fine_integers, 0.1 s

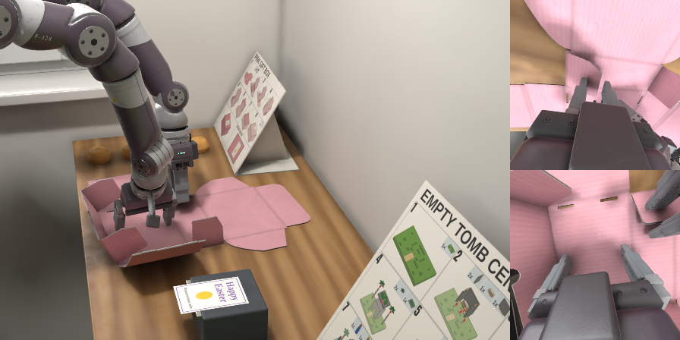R 430 -5 869, -3 42 -91, 100 6 0, 94. L 525 47 893, 1 -17 -98, 1 -98 17, 30. Base. Camera 173 -1297 1673, 32 83 -46, 93 -36 1
42987,-515,86943,-19136,-20354,-4239,9390,52503,4744,89303,29678,223,121,2991,0,0,0

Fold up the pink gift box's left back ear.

42987,-495,86279,-19146,-20381,-4209,9391,52617,4079,87757,29631,233,144,2992,4,-1,-1
